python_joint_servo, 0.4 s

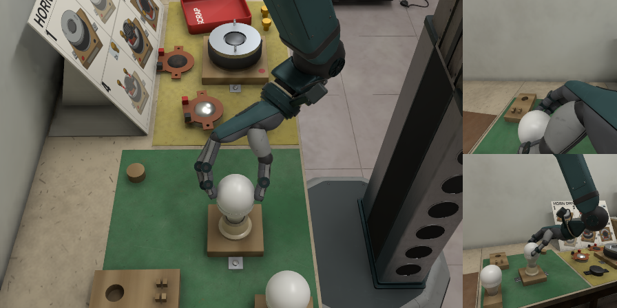R joints -40 98 109 -85 62, 342 284 121, 6 74 -67, 100 -8 0, 52, tips 15 11 124, 21 77 125, 4 79 126. Torso joints 963. Camera 347 722 736, 0 -64 -77, -100 0 0
arm.servo_j([-0.697, 1.704, 1.911, -1.478, 1.075])
arm.gripper.move(0.052)
arm.move_thumb(0.015, 0.011, 0.124)
arm.move_index(0.021, 0.077, 0.125)
arm.move_middle(0.004, 0.079, 0.126)
torso.move(0.963)

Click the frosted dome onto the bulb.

arm.servo_j([-0.692, 1.689, 1.941, -1.492, 1.076])
arm.gripper.move(0.092)
arm.move_thumb(0.015, -0.007, 0.124)
arm.move_index(0.021, 0.100, 0.125)
arm.move_middle(0.004, 0.099, 0.125)
